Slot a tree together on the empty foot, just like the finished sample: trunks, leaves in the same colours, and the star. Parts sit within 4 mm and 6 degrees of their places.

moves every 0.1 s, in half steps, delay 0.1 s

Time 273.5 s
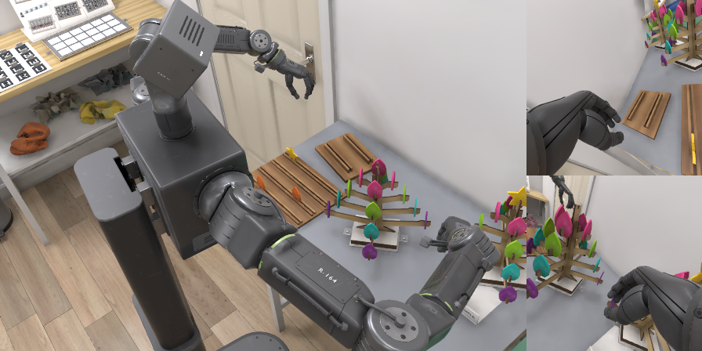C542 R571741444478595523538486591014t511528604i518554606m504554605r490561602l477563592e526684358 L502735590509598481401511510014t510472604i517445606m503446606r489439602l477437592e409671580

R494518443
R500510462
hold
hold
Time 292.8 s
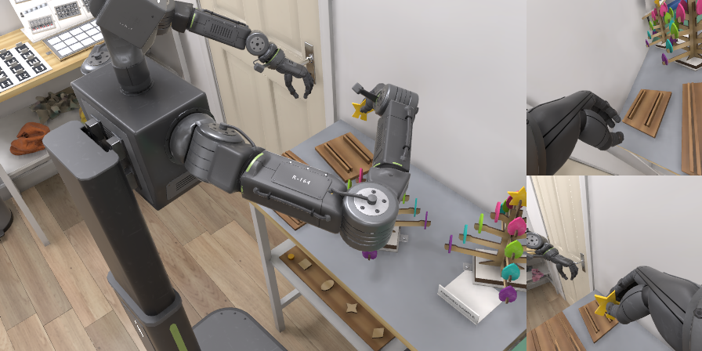C542 R541698517450578538550490586001t512535602i518548606m503548607r490561602l477563592e526674412 L501735591509598482401511509014t510472604i517445606m503446606r489439602l477437592e408662602

R558500365500478500500
R533504373500482500500
R509510385500486500500
R484524415500490500500
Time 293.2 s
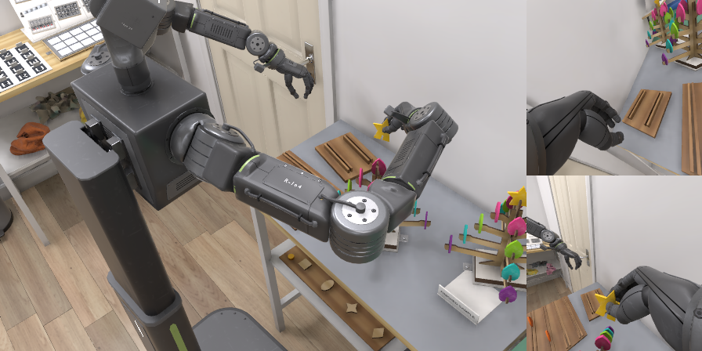C542 R549698497446578533540489591000t512535602i518549606m503547606r490561602l477563592e521669402 L501735591509598482401511509014t510472604i517445606m503446606r489439602l477437592e408662602

R469536443
R467540473
R471536491497498501500
R479524500
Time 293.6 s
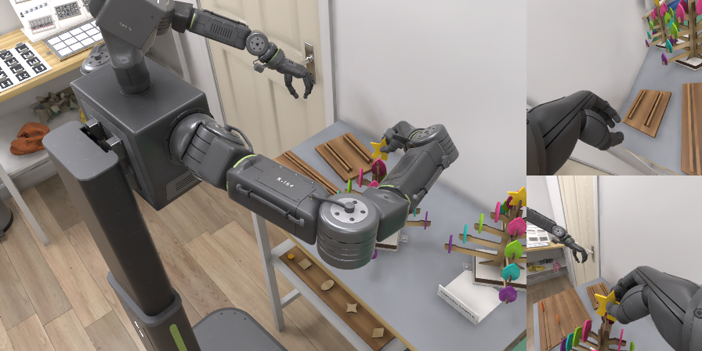C542 R546703488445578531537489592000t512535602i518549606m503547606r490561602l477563592e516663396 L501735591509598482401511509014t510472604i517445606m503446606r489439602l477437592e408662602

hold
hold
hold
hold
hold
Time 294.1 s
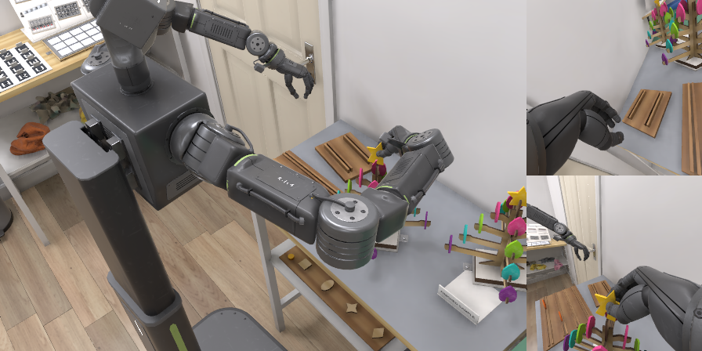C542 R544706488445578530537490592000t512535602i518549606m503547606r490561602l477563592e515663395 L501735591509598482401511510014t510472604i517445606m503446606r489439602l477437592e408662602

hold
hold
hold
R495498502
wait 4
R496500500509498487500
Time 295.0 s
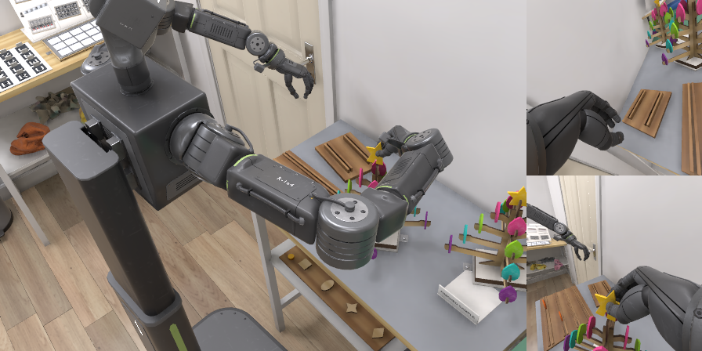C542 R544706488445578530537490592000t512535602i518549606m503547606r490561602l477563592e515663395 L501735591509598482401511509014t510472604i517445606m503446606r489439602l477437592e408662602

R494502499518494474500
R493504496526492464500
R491504495526492464500
R493502496519494472500
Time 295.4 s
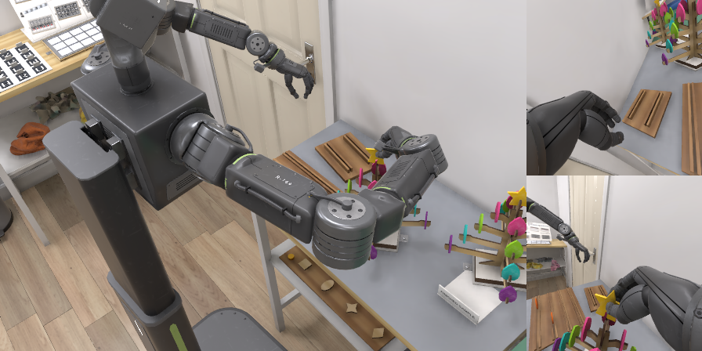C542 R544706488454581536532477592000t512535602i518549606m503547606r490561602l477563592e514661394 L501735591509598482401511510014t510472604i517445606m503446606r489439602l477437592e408662602

hold
hold
hold
R497504501
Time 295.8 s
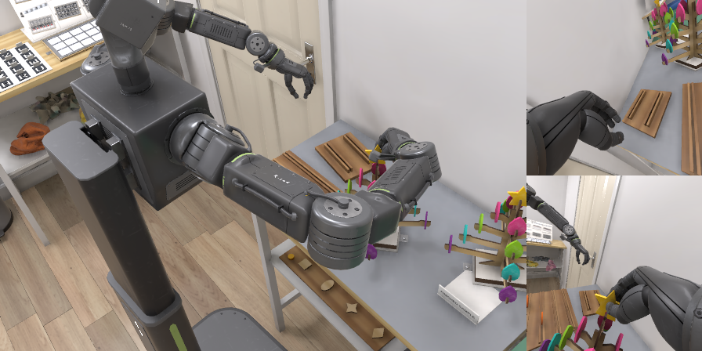C542 R544707488461583541527468591000t512535602i518549606m503547606r490561602l477563592e512659393 L501735591509598482401511509014t510472604i517445606m503446606r489439602l477437592e408662602

R496508500
R496514500
R496518498
R498520499
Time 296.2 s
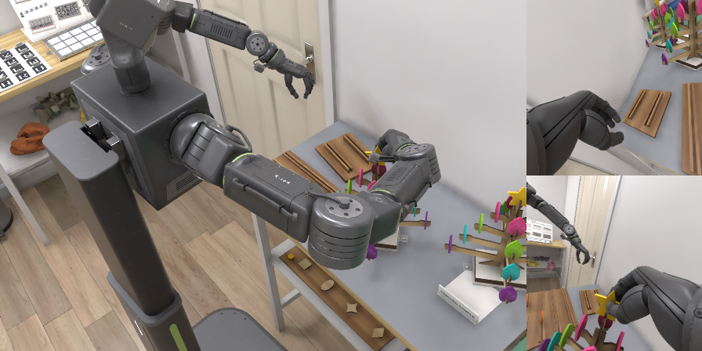C542 R543709488461583541527468591000t512535602i518549606m503547606r490561602l477563592e513659393 L501735591509598482401511509014t510472604i517445606m503446606r489439602l477437592e408662602

R498520499
R497518501
R496514500
R496510500
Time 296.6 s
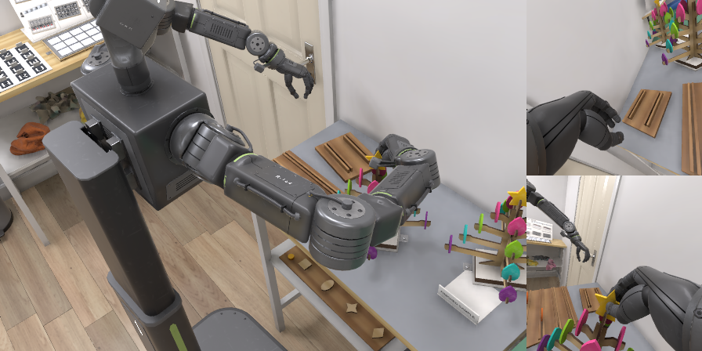C542 R544712488461583541527468591000t512535602i518549606m503547606r490561602l477563592e513660393 L501735591509598482401511509014t510472604i517445606m503446606r489439602l477437592e408662602

hold
hold
hold
hold
Rt497482503i500506500m500507499
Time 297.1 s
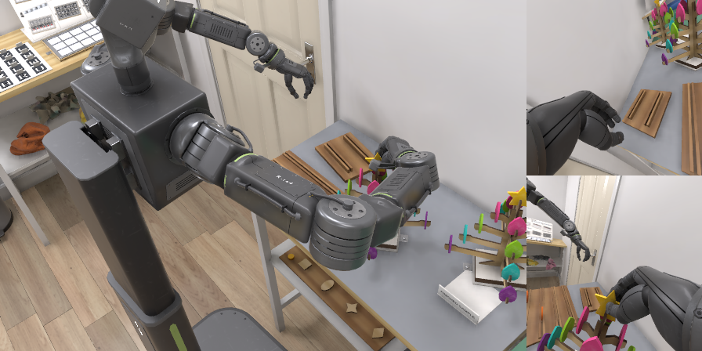C542 R544713488461583541527468591000t512535602i518549606m503547606r490561602l477563592e513661393 L501735591509598482401511509014t510472604i517445606m503446606r489439602l477437592e408662602

Rt496473503
Rt496472502i500506500
Rt497480500m500504501
Rt501505500i500501500
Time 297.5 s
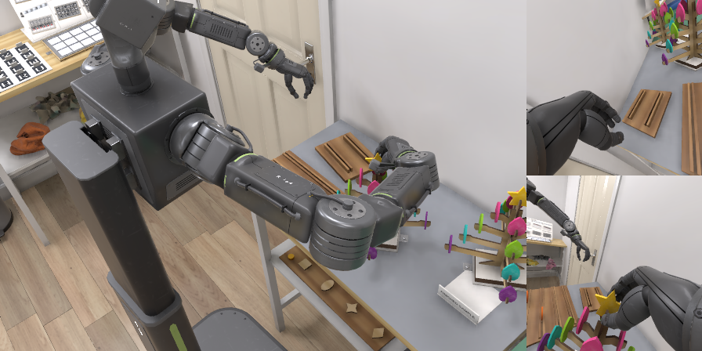C542 R544713488461583541527468591028t509512605i518554606m503553605r490561602l477563592e513661393 L501735591509598482401511509014t510472604i517445606m503446606r489439602l477437592e408662602

Rt502516500i500499500m500501500
Rt503519500
Rt502513500
Rt501507499
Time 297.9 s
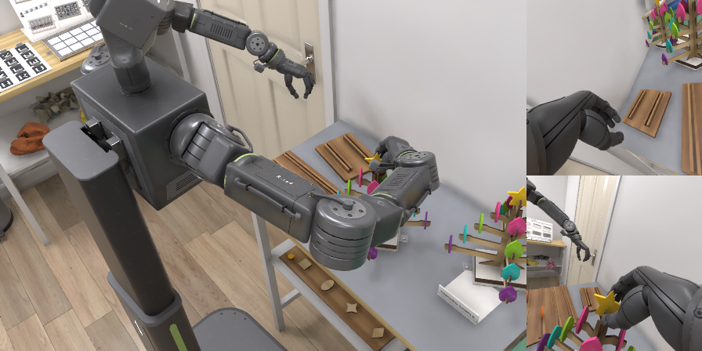C542 R544713488461583541527468591022t510520605i518554606m503555605r490561602l477563592e513661393 L501735591509598482401511509014t510472604i517445606m503446606r489439602l477437592e408662602

hold
hold
R505482491t500501500
R514464482
R525440470
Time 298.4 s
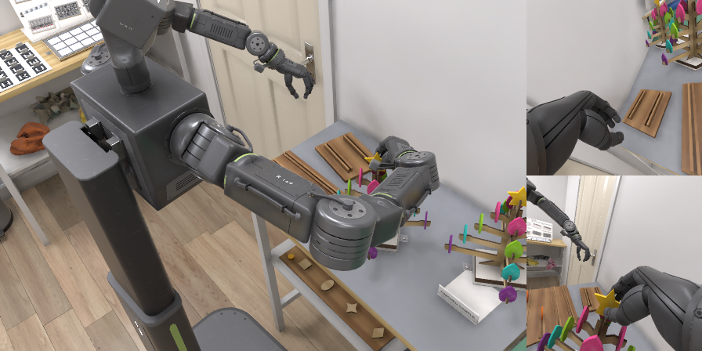C542 R544713488461583541527468591015t511527604i518554606m503555605r490561602l477563592e513660393 L501735591509598482401511509014t510472604i517445606m503446606r489439602l477437592e408662602

R536422458
R547406446
R555396439501500498500
R559394432502506488500
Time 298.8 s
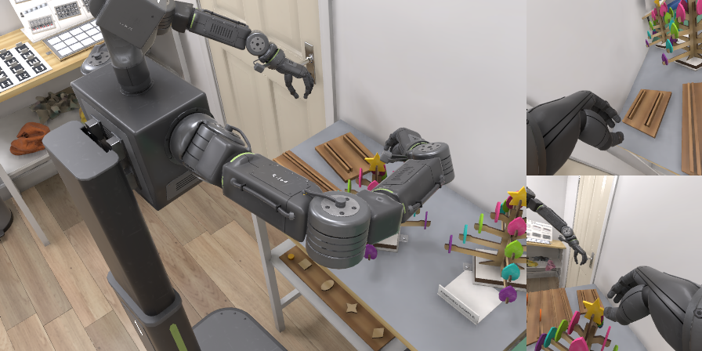C542 R549702482461583541527468591014t511527604i518554606m503555605r490561602l477563592e511657392 L501735591509598482401511509014t510472604i517445606m503446606r489439602l477437592e408662602

R559396427504514475500
R557404426505520464500e460470472
R557410426505522457500e459480471
R562418422500520457500
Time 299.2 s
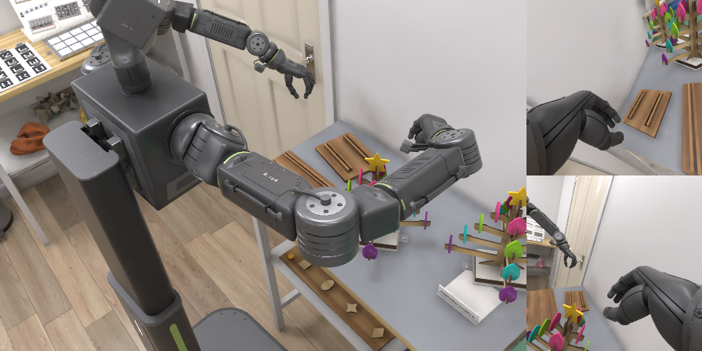C542 R560686471472585544529464589014t511528604i518554606m503555605r490561602l477563592e507651388 L502735591509598482401511510014t510472604i517445606m503446606r489439602l477437592e408662602

R565430419493518462500
R544474437483510473500
R514524465473502486500
R479568500463494501500
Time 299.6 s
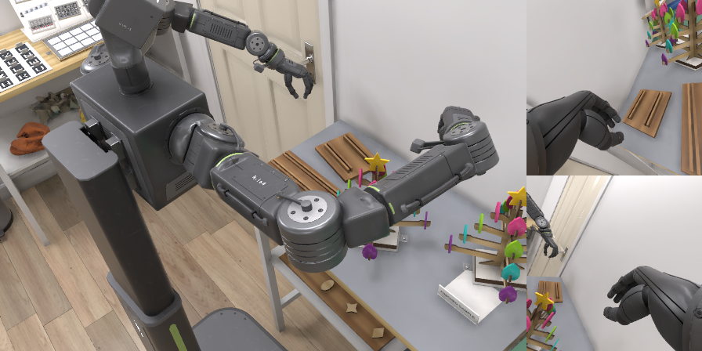C542 R571675459495590544529459587014t511528604i518554606m503555605r490561602l477563592e502649386 L501735591509598482401511509014t510472604i517445606m503446606r489439602l477437592e408662602

R453590529460490511500
R435602550460488515500
R428606559467488516500
R423608559477490513500
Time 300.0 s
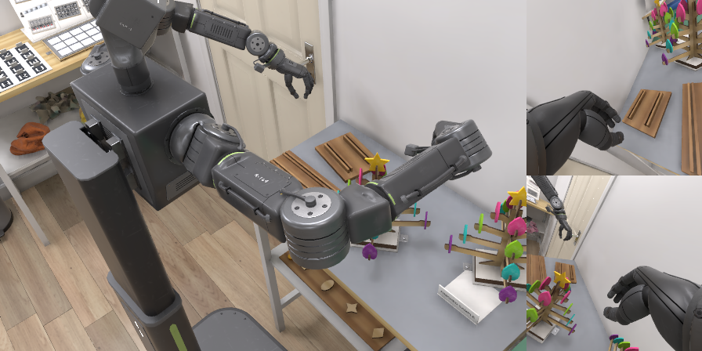C542 R566688461492597525526478594014t511528604i518554606m503555605r490561602l477563592e504649387 L501735591509598482401511509014t510472604i517445606m503446606r489439602l477437592e408662602

R421610555
R420606548
R424600541
R431590532500500500500
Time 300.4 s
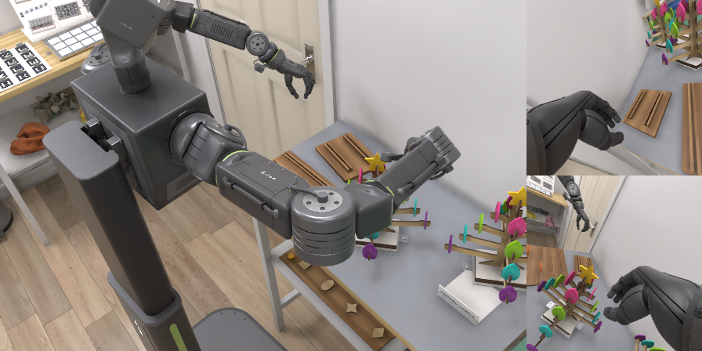C542 R554706469485598514523489597014t511528604i518554606m503555605r490561602l477563592e506650388 L502735591509598482401511510014t510472604i517445606m503446606r489439602l477437592e408662602

R441578518
R453562503
R465546488
R478528486
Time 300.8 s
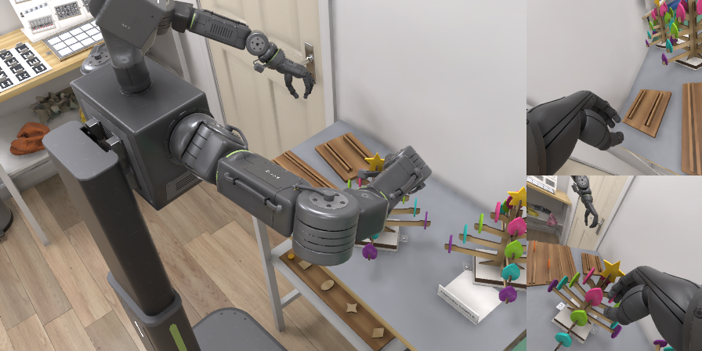C542 R545719473485598514523489597014t511528604i518554606m503555605r490561602l477563592e507651389 L501735591509598482401511509014t510472604i517445606m503446606r489439602l477437592e408662602

hold
hold
hold
hold
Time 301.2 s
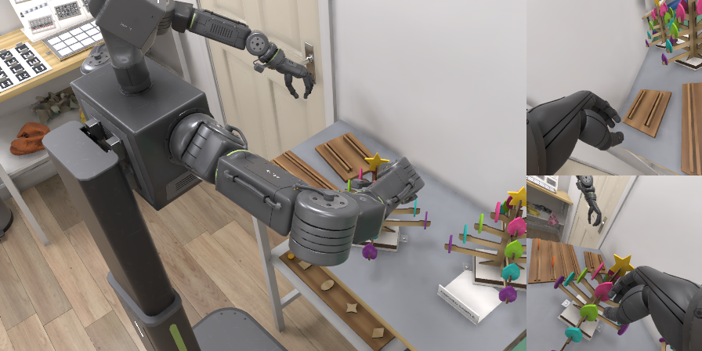C542 R542723472485598514523489597014t511528604i518554606m503555605r490561602l477563592e506650388 L501735591509598482401511509014t510472604i517445606m503446606r489439602l477437592e408662602

R500484496
R503468490
R508442484
R511422479
R516404474
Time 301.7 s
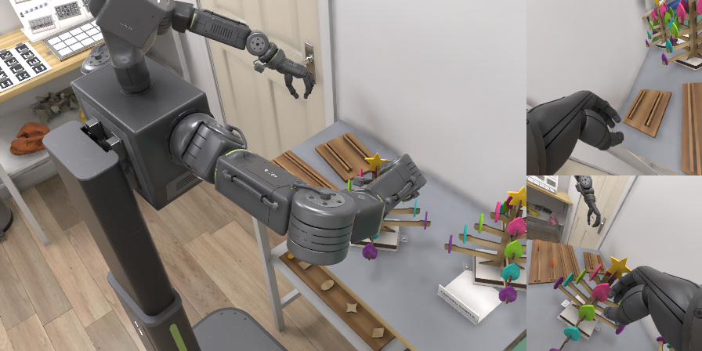C542 R543719470485598514523489597014t511528604i518554606m503555605r490561602l477563592e505649387 L501735591509598482401511510014t510472604i517445606m503446606r489439602l477437592e408662602

R517396473
R517398473
R515406476e479476493
R510426481
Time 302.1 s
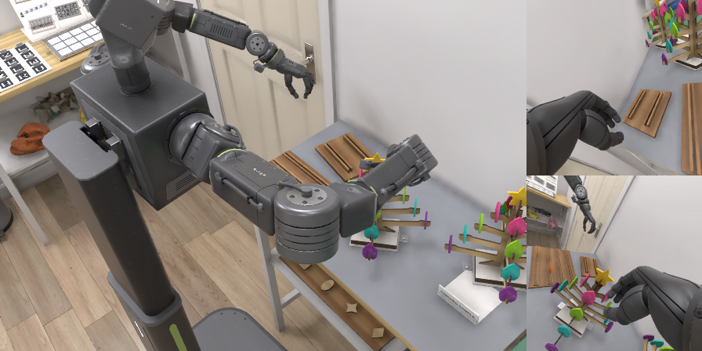C542 R546704466486598514523489597014t511528604i518554606m503555605r490561602l477563592e500644385 L501735591509598482401511509014t510472604i517445606m503446606r489439602l477437592e408662602

R507444486
R503466490
hold
hold
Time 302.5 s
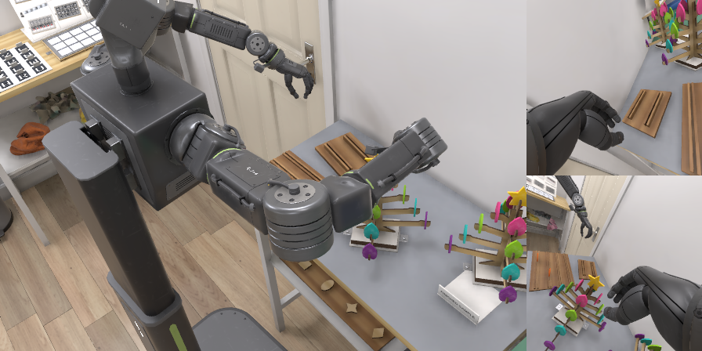C542 R548694464485598514523489597014t511528604i518554606m503555605r490561602l477563592e498641385 L501735591509598482401511509014t510472604i517445606m503446606r489439602l477437592e408662602

hold
hold
hold
hold
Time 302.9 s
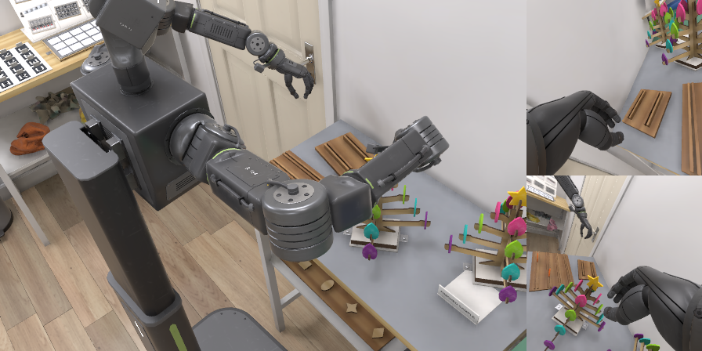C542 R548693463485598514523489597014t511528604i518554606m503555605r490561602l477563592e498641385 L501735591509598482401511509014t510472604i517445606m503446606r489439602l477437592e408662602

hold
hold
hold
hold
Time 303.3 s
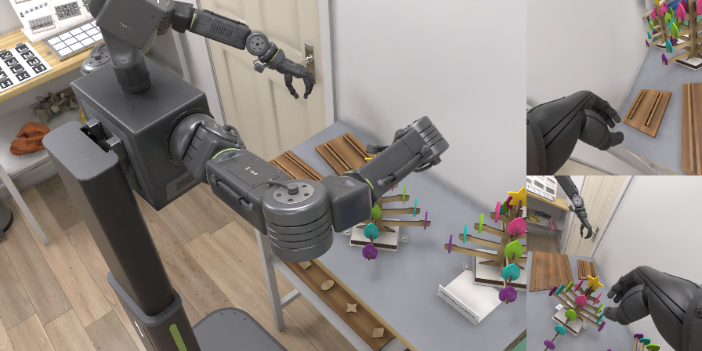C542 R548693463485598514523489597014t511528604i518554606m503555605r490561602l477563592e498641385 L501735591509598482401511509014t510472604i517445606m503446606r489439602l477437592e408662602

done
